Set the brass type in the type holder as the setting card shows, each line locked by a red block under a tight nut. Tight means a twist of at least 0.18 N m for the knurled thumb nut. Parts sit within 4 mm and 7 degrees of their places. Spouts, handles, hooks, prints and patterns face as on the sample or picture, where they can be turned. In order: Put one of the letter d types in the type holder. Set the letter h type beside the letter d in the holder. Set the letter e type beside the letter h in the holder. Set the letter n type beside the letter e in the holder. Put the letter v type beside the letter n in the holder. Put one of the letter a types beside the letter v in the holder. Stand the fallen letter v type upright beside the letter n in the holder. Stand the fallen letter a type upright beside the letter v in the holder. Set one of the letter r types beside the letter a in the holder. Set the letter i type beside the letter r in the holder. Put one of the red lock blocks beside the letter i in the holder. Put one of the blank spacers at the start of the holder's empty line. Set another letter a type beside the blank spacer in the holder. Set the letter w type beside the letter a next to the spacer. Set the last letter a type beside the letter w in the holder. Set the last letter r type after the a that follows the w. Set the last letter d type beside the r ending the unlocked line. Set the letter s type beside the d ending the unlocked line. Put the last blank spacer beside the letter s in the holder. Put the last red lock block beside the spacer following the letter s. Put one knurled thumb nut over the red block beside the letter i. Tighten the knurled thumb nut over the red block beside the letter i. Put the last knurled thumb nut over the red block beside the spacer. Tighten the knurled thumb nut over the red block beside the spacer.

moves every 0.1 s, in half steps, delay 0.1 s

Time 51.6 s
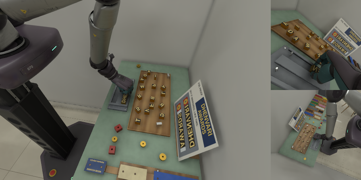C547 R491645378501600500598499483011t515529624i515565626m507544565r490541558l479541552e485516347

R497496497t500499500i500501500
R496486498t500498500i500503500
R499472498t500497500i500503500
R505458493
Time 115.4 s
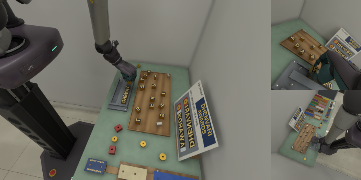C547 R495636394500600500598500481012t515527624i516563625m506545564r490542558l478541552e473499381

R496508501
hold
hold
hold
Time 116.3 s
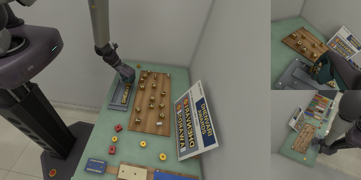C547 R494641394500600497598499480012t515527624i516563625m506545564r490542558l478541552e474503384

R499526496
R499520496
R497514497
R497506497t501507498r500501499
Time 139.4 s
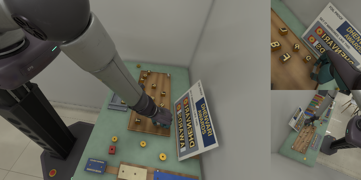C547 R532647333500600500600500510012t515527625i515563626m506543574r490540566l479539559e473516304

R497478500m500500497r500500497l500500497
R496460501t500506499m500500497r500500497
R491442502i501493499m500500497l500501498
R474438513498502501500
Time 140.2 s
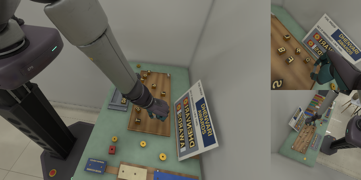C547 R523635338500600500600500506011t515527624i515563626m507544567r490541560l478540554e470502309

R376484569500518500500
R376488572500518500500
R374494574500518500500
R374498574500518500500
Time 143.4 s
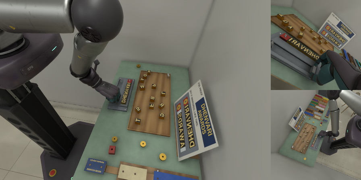C547 R475643365504600501598496481017t516523624i516566626m507545566r490542559l478540553e483526324

R524456520t500498500r500499505l500500503
R548462543500502503500t499500500m500500506l500500503e498446517
R569470565500504503500i499501500r500499504l500500503
R585480588500508503500m500499505r500500502
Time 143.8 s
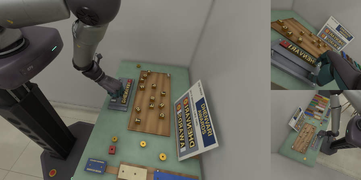C547 R482637370503600501598498480022t515521624i515572626m507544571r490541564l478540557e483518327

R592484603500510503500r500500502
R594488609501510502500l500500501e512492572
R595490611501510502500m500500501e511504571
R595496608501510502500l501499502e511516568
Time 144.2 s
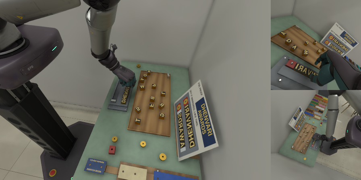C547 R497635388501600500597499475021t515522624i515572626m507543573r490541566l478540558e485515338

R593504605500510503500l501499501e511528571
R581516594500508503500
R567528580500506500500
R543534553500504500500
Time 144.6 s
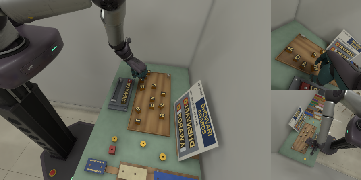C547 R512637404499600500595501470021t515522624i515572626m507543574r490541566l479539559e486520349

R522534531
R507524512
hold
hold
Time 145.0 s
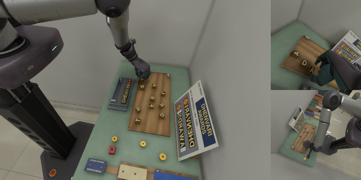C547 R515642408499600500595501469021t515522624i515572626m507543574r490541566l479539559e487525354

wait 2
R497506497
R497514497
R497522497502498499500
R499524498t500505500i500494500
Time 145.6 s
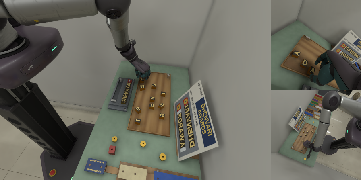C547 R515643408500600500595500469021t515522624i515572626m507543574r490541566l479539559e487527354

R499520498
R499514498i500493500
Rt500504500i501493500
Rt500504500i501493500
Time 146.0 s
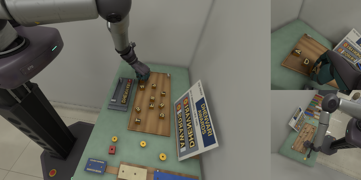C547 R515647408500600501595500470014t515526624i515566626m507543574r490541566l479539559e487529354

Rt500501500i501495500
Rt500504499i500495498
Rt501507498i501492497m500500497r500500497l500500497
R496498498
R496486498t501509498i501491498m500500497
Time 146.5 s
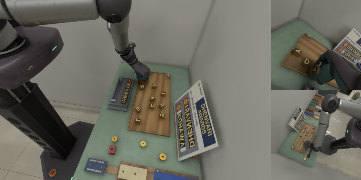C547 R515647408500600501595500470011t515527624i515563625m507544573r490541564l479539558e487529354

R496470498m500500497r500500497l501501498
R496448495m500500497l501501498
R488432489m500500497r500500497l500501498e495448475
R468430470500498500500e493442462
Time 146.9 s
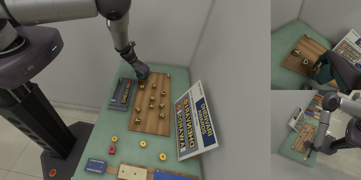C547 R515642407500600501595500470011t515527624i515562626m507544569r491541561l479540555e487524353

R446438446499494498500m500500497r499501497l500500498e491442448
R424452422499492498500
R409464409500490500500
R399478401500492500500m500501498r500501499l500501499
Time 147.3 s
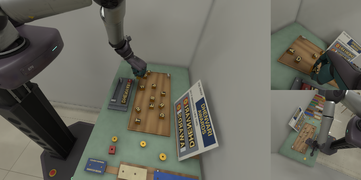C547 R506633399501600500596499473011t515527624i515562626m507544566r490541558l479540553e485514344

R394492398498490501500e487480433
R394504398498490501500
R397512401501490502500
R406518409501492502500
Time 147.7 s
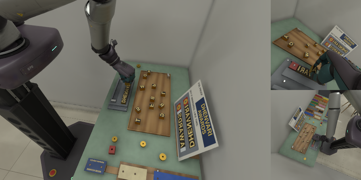C547 R489631382501600500598499478012t515527624i515562626m507545564r490542558l478541552e483512333

R418522425500494500500
R442526447500496500500
R463528471
R483520485e502526490
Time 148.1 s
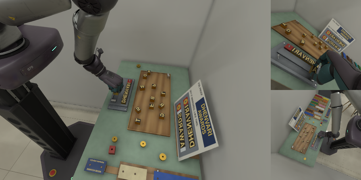C547 R477635371500600501598500482012t515527624i515562626m507545564r490542558l478541552e483517327

Re501516494
hold
R497500500
hold
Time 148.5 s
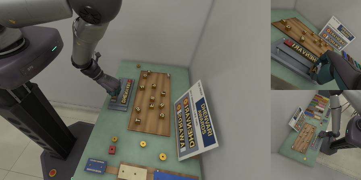C547 R476637370500600500598500482012t515527624i515562626m507545564r490542558l478541552e483519327

hold
R499504498499498498500
R499512498497496500500
R499522498
R499530498499498498500
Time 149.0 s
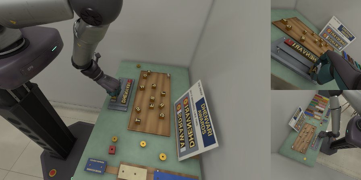C547 R476639370501600499599499483012t515527624i515562626m507545564r490542558l478541552e483521328

R497530497
R497528497
R497520497
R497514497
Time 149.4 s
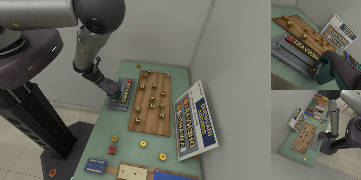C547 R476644369501600499599499483012t515527624i515562626m507545564r490542558l478541552e484526329

R499508496
R497502497
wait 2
Rt500504499i500496499
R497500497t500501500i500500501
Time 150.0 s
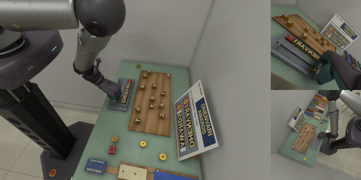C547 R476645369501600499599499483012t515527624i515562626m507545564r490542558l478541552e484527329

Rt500498500i500502500
R497498497i500501500
R497486497t500498500i499503500
R499472498498498501500t500496500i499506500m500500501
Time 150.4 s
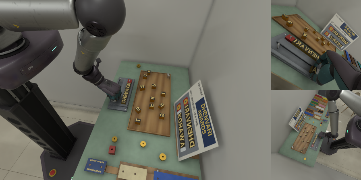C547 R476645369501600499599499483015t515524624i515564626m507545564r490542558l478541552e484526329

R504458502500490500500t500494500i500510500m500498503r500499504l501498502
R514454504500480500500t500498500i500507499m500499504l500499503e488436489
R529462513501460502500m499498505e483426485
R545472520501440502500t500502500m499500506r500500502l500500502e479422486
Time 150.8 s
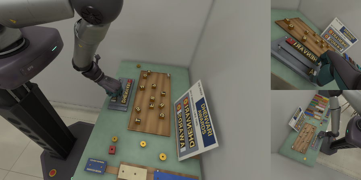C547 R478638370501600499600499493022t515520624i515572625m507543568r490541561l478540555e483517327

R555480530500420500500m499500506r500500502l500500502e477422488
R560482536500410500500m500500502r500500502e474428487
R562486542500404500500i500499500m500501502r500500502l500500502e476444480
R565490542500402500500r500500502
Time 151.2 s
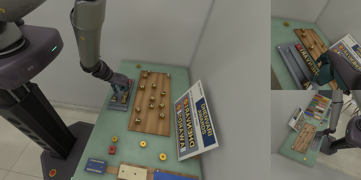C547 R488635376501600500592500539021t515522624i515573625m506543573r490541563l478540557e479505326

R566494544500400500500r500500502
R566498544500400500500l501500501
R567502541500400500500r500499501
R568506540500402500500
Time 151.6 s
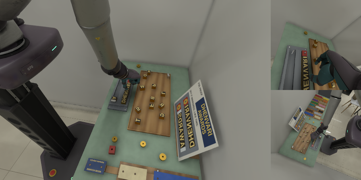C547 R499635384500600500556500583021t515522624i515572625m506544574r490541565l479540558e477506318

R570510536502402499500l500499501e480656390
R569512531502406499500e487672423
R561516528503416500500
R545520523503430500500
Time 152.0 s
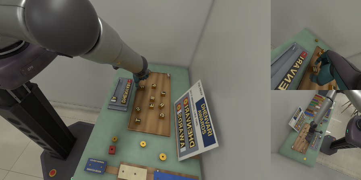C547 R510637390501600500506500600021t515522624i515572625m506544574r490540566l478539559e475530304

R527526517501450502500
R514528511500468500500
R505520506
hold
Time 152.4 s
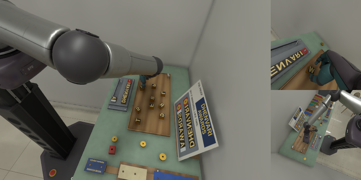C547 R514641392500600500483500599021t515522624i515572625m506544574r490540566l478539559e476541308

hold
hold
R496508498
R496516498
R496524498
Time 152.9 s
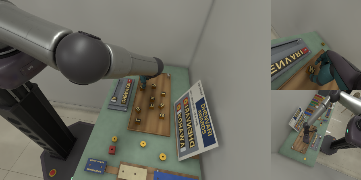C547 R514642392500600500482500598021t515522624i515572625m506544574r490540566l478539559e476542308

R497524500t500505500i500495500
R497520500
R499514498t500505500i500495500
Rt500505500i500495500
